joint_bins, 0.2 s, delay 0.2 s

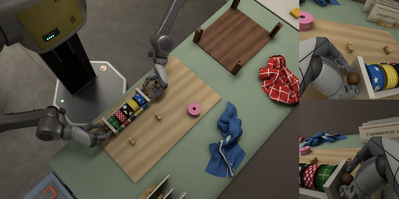R joints 1 48 -39 130 14 -28 78, 492 -125 58, 13 77 -63, 98 2 21, 16, tips 15 28 134, 17 73 136, 7 47 79, -11 44 70. L joints 48 71 -91 126 -1 -21 144, 492 121 55, -15 -77 -61, -97 -1 25, 17, tips 15 -28 134, 17 -74 136, 7 -48 77, -11 -43 70. Torso joints 760. Base. Camera 798 -164 1093, -25 24 -94, 69 72 0

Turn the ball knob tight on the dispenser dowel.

115 112 136 117 110 159 110 40 128 128 128 128 128 128 128 128 128 128 128 128 170 121 88 123 176 149 120 41 128 128 128 128 128 128 128 129 129 128 128 128 128 128 128 128
